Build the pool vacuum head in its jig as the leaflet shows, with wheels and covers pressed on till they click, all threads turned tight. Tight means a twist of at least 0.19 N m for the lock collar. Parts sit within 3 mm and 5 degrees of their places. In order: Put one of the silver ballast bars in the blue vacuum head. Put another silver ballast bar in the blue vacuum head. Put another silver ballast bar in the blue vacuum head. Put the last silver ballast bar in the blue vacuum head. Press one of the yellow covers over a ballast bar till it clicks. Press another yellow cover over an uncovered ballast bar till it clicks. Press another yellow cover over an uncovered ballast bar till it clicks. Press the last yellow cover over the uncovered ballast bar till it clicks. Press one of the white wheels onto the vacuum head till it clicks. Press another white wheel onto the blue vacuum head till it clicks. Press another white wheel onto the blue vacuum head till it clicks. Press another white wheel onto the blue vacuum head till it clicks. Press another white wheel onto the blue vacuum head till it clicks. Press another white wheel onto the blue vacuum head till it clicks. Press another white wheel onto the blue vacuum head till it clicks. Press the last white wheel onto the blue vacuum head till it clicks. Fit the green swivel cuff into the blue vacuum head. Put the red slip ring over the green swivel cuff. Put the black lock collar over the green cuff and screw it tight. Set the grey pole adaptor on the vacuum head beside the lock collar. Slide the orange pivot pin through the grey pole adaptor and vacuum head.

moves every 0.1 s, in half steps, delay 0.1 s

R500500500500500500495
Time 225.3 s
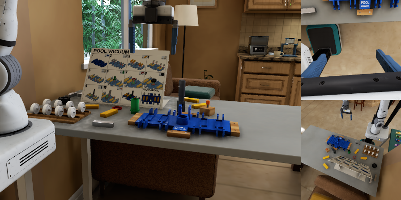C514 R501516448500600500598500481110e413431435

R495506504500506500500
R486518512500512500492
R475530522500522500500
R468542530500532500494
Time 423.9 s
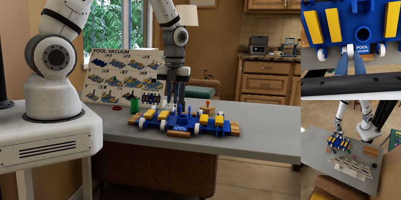C514 R523563484499600500597501476013e476429454

R605502455
R604504454
R602510453
R593524457
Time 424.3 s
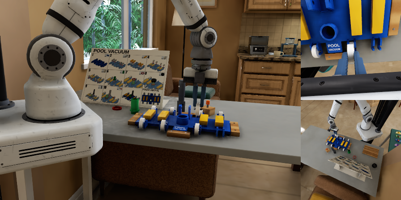C514 R548563473499600500597501476013e491437449

R577536464
R545536478
R517526491
R501514498
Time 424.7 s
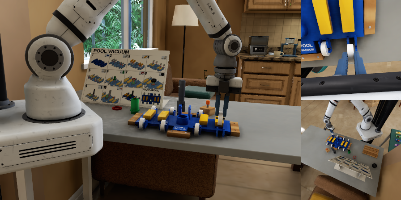C514 R561570467499600500597501476013e500444448

hold
hold
hold
hold
hold
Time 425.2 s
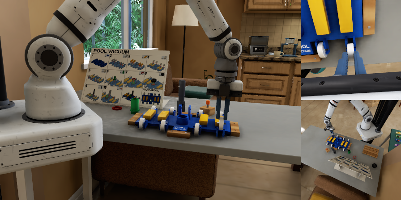C514 R561571467500600500597500476013e500444448

hold
R499500502
R500506500
R500512500
R500518500
R500520500
R500522500
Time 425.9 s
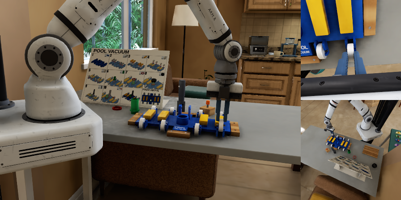C514 R561574467499600500597500476013e502446449

R500522500
R500522500
R500522500
R500518500
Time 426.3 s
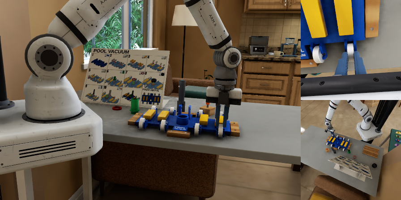C514 R561579467499600500597500476013e504448450

R500518500
hold
hold
R500508500
R500500500
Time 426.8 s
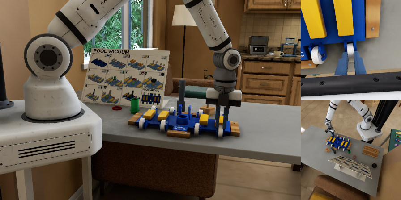C514 R561579467500600500597500476013e504449450

R500498500
hold
hold
hold
R500496500
hold
hold
R500500500
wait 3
R500500500500500500510
hold
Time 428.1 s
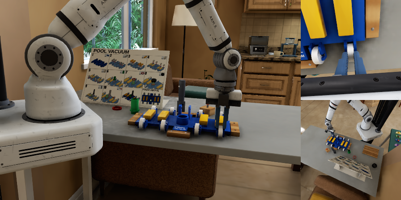C514 R561579467500600500597500476013e504448450

hold
hold
hold
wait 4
R495478504
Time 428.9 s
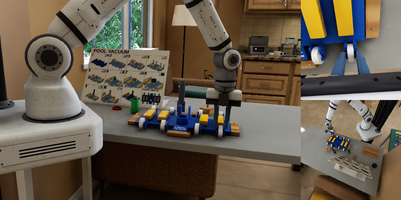C514 R561579467500600500597500476023e504448450

R487458511500500500533
R463456532
R439466552
R426474566
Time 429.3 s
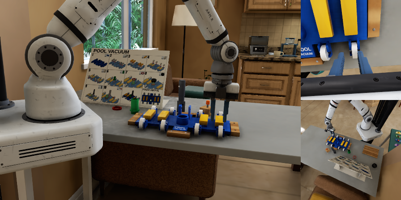C514 R557573470500600500597500476033e499444450

R421480567
R420484569
R422484570
R422484570
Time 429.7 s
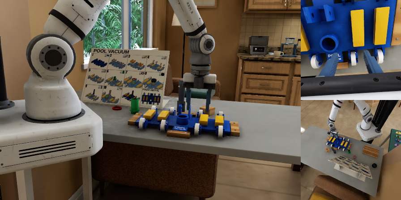C514 R539568486500600500597500476056e486436458

R420486569
R420490569502502501500
R420492569
R422494570
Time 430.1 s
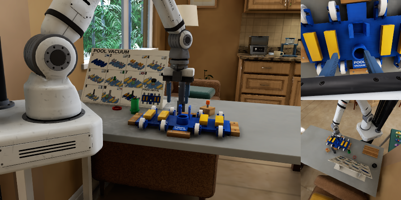C514 R524565499500600500597500475056e478434463

R420496569
R420498569
R422498570
R422500570
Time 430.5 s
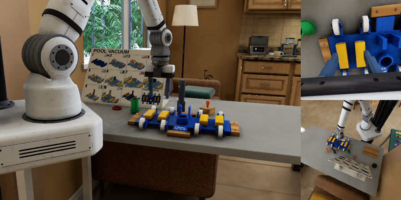C514 R505564515500600500597500475056e467433471

R422502570
R423504568
R428508562500502500500
R451512543
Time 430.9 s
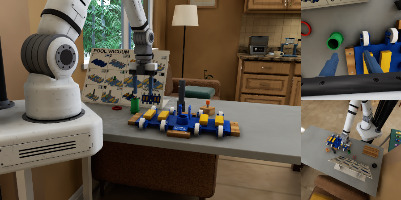C514 R490565528500600500597500475056e461434477

R475514522
R491510507
hold
R500500500
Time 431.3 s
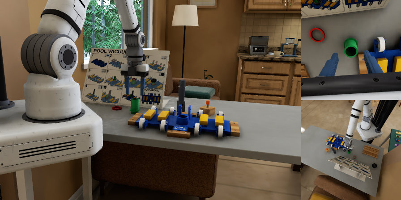C514 R483567534500600499596499474056e458436481

hold
hold
hold
R500512500
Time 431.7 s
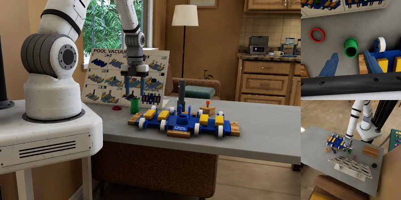C514 R483567534500600500597500474056e458436481

R501524498500500500489
R501538498
R501542498
R500532500
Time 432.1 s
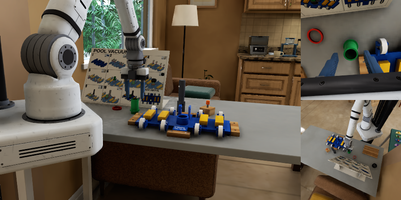C514 R483572534500600500597500474055e460438484

R500520500
hold
hold
R500500500500500500477
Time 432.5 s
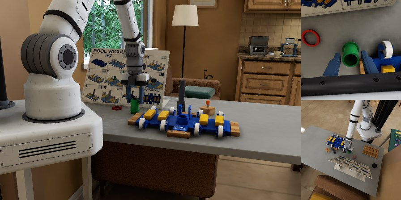C514 R483577534500600500597500474045e461441487

hold
hold
hold
hold
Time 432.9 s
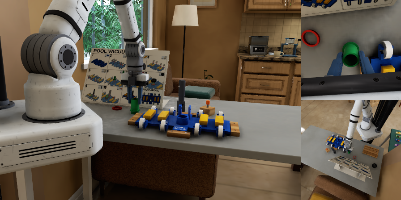C514 R483577534500600500597500474033e461441487

hold
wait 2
R500488500
R502474497
R516450484
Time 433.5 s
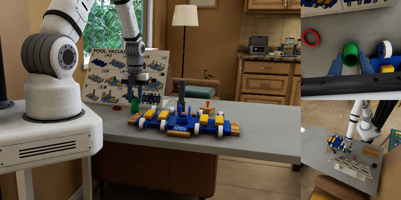C514 R484575534500600500597500474033e461439486

R532432470
R548434454
R559446444
R567460437500500500500
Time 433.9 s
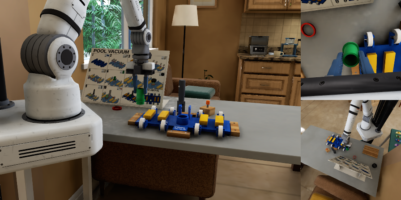C514 R491563527500600500597500474033e461433477

R572472433
R574480430
R574484430
R574486430
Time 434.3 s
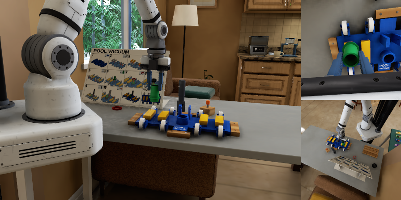C514 R507557512500600500597500474033e465429466

R576490431
R575498433
R572508433
R561526443
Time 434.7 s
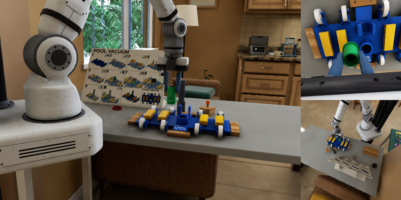C514 R524556496500600500597501474032e473429458

R547542456
R528540477
R510526492
R501512498
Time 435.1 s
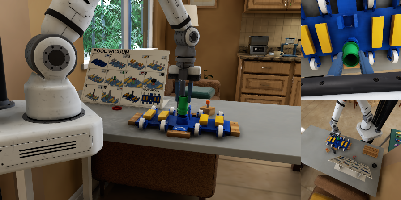C514 R531564490500600500597500474032e480433458

R498504499
hold
hold
R499500502
R500504500
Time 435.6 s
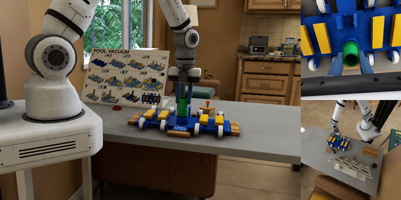C514 R531564490500600500597500474032e481433458

R500508500
R500510500
R500510500
R500508500
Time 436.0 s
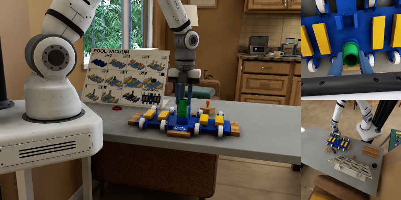C514 R531566490500600500597500474032e482434459

R500508500
R500510500
R500510500
R500508500
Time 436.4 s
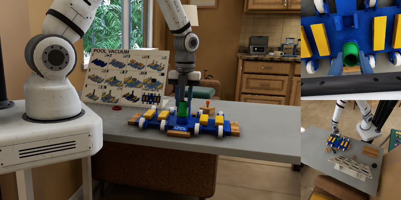C514 R531568490500600500597500474032e483435460

R500506500
hold
hold
R500502500500500500511
hold
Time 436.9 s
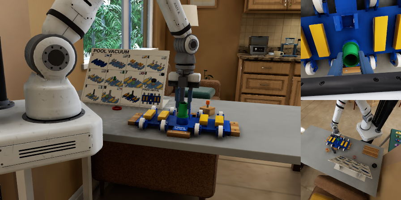C514 R531569490500600500597500474032e484436460

hold
R500500500
hold
hold
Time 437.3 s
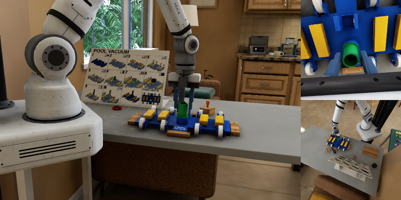C514 R531569490500600500597500474043e484436460

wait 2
R499478502
R492458505500500500521
R470448524
R445452546
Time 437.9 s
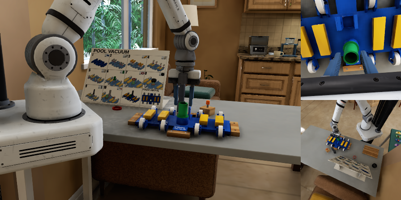C514 R530565491500600500597500474043e481434459

R428474562
R420498569
R418516572
R418524572
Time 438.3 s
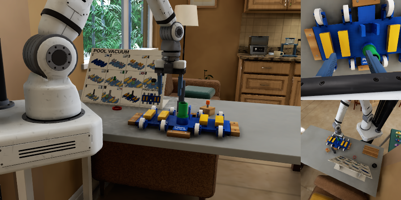C514 R514559504500600500597499474064e469430464

R417528570
R417530570
R419532571
R419534571
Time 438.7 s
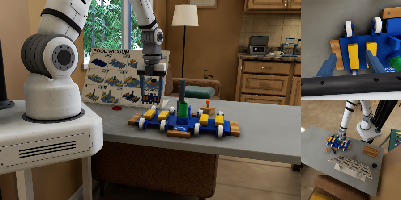C514 R497565519501600499597499474064e464433474

R419532571
R419532571
R420532569
R420534569
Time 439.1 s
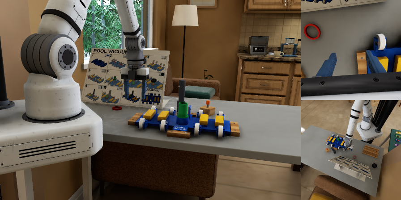C514 R482571532501600499596499474064e459437483

R423534568
R427536564
R450532545
R475526522
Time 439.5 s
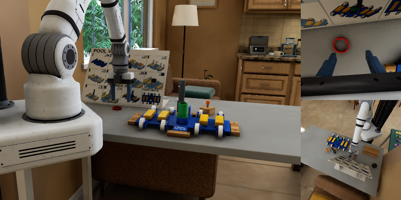C514 R464580548501600499597499474064e450445496

R491514507
hold
hold
hold
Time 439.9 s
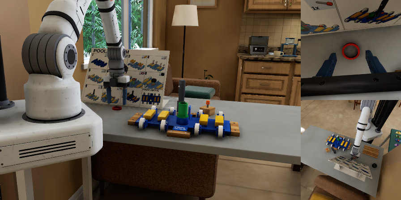C514 R462582549500600500597500474064e449447498

hold
R500500500
hold
R500502500
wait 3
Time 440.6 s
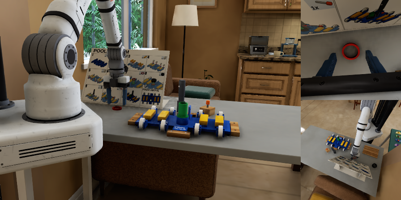C514 R462582550500600500597500474064e450447498

R500508500
R500516500500500500491
R500522500
R500524500
R500518500
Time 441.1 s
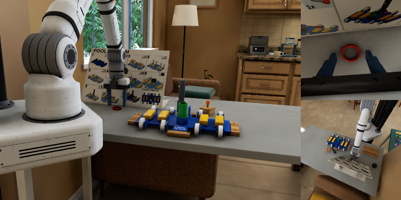C514 R462586550500600500597500474055e450449500

R500512500
hold
hold
R500500500500500500477
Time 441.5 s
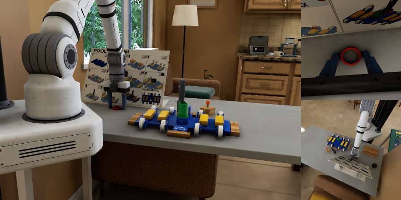C514 R462588550500600500597500474055e450450501

hold
hold
hold
hold
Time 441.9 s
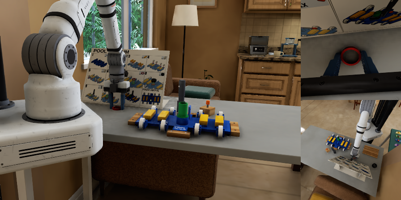C514 R462588550500600500597500474043e450451501

hold
R504486498
R511472490
R534458469
R559452447
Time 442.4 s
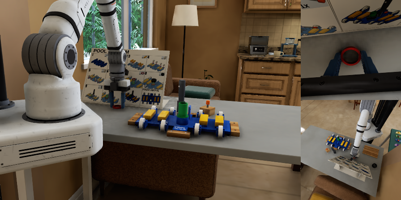C514 R463585548500600500597500474043e452446497

R576454434
R581458429500500500500
R581462429
R581462429
